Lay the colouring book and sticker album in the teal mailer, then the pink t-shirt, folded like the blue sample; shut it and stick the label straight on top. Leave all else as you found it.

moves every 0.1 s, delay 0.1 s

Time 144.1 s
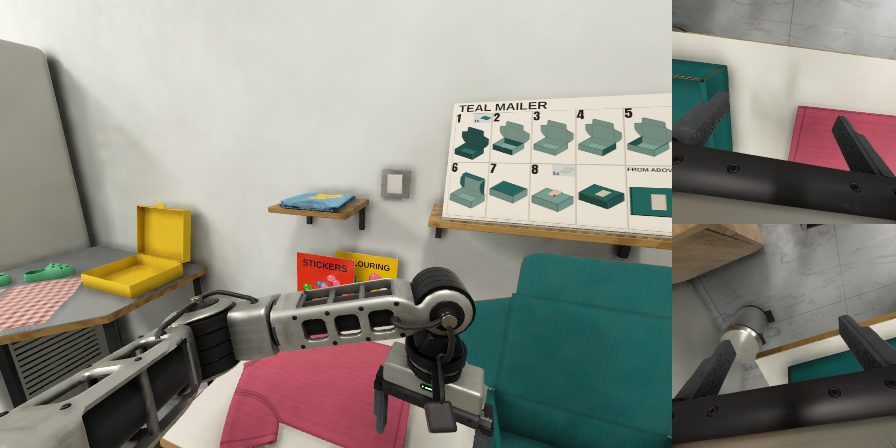C516 R590599258500600500411500546110e626554196 L531600324500600500411500546110e460561327 E528515

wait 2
E496509
E486532
E472565
E458597
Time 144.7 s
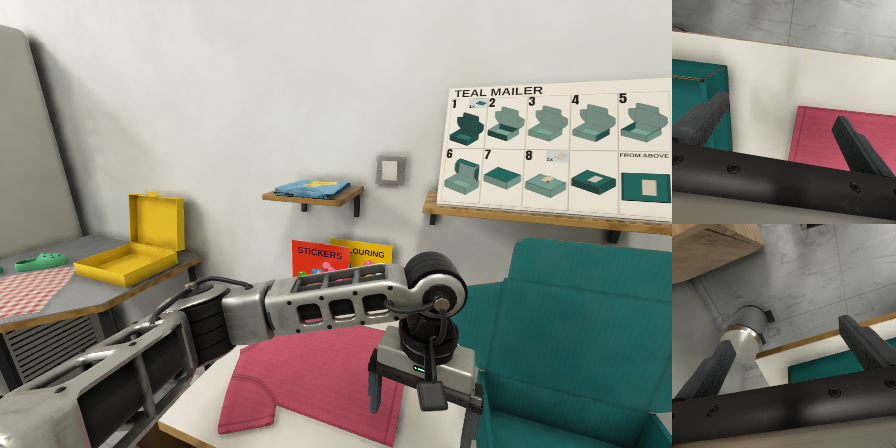C520 R589597261500600500410500543110e627553200 L528598324500600500410500543110e457559326 E526519

E448621
E444632
E446628
E453609
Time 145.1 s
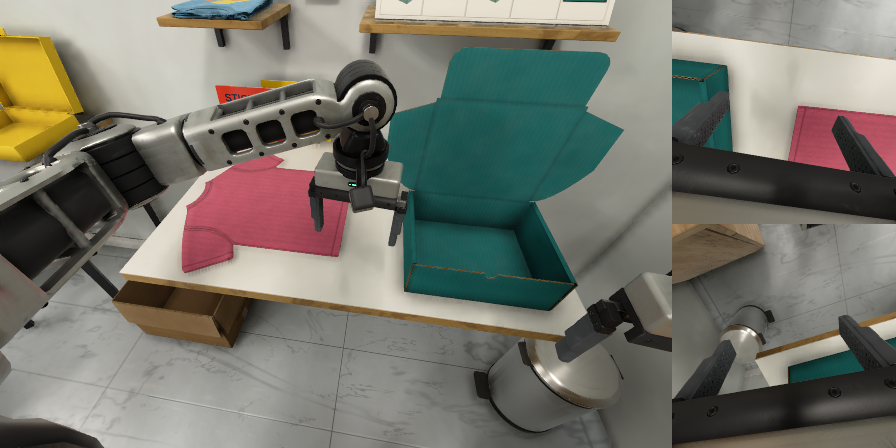C550 R580586281500600500403500523110e630541230 L506587330500600500403500523110e437547316 E513549

E466578
hold
hold
hold
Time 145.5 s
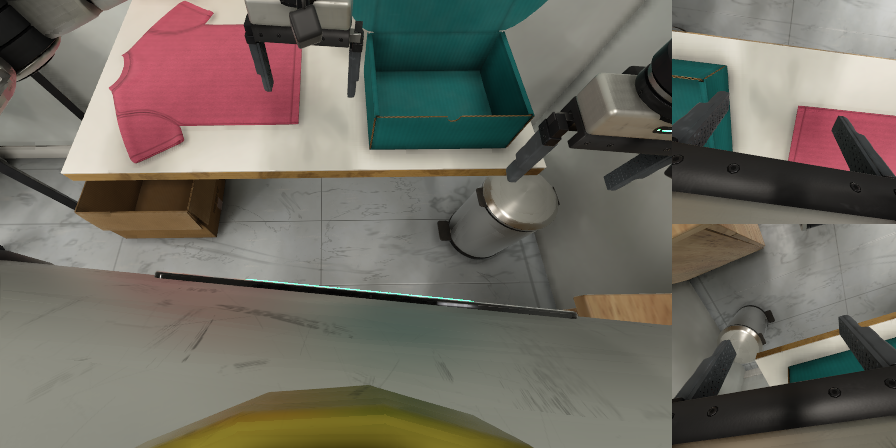C569 R572580296500600500400500509110e628535252 L492580334500600500400500509110e425541311 E505568

hold
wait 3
E496499
E477492
E448482
